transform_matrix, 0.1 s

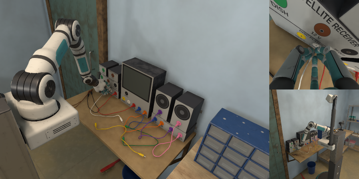R 641 305 58, 69 -1 -72, -23 -95 -20, 16, tips 0 -16 147, 15 -5 146, 9 13 146, -7 14 146, -13 -7 146. Base. Camera -96 -623 853, 63 55 -55, 69 -72 7
matrix: 0.682 -0.229 0.694 0.641 -0.307 -0.952 -0.013 0.305 0.663 -0.205 -0.720 0.058; gripper: 0.016; thumb: 0.000 -0.016 0.147; index: 0.015 -0.005 0.146; middle: 0.009 0.013 0.146; ring: -0.007 0.014 0.146; little: -0.013 -0.007 0.146
base: 0.000 0.000 0.000

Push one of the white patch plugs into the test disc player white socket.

matrix: 0.682 -0.230 0.694 0.641 -0.308 -0.951 -0.013 0.305 0.663 -0.205 -0.720 0.059; gripper: 0.001; middle: 0.009 0.012 0.147; ring: -0.007 -0.001 0.140; little: -0.007 0.006 0.140
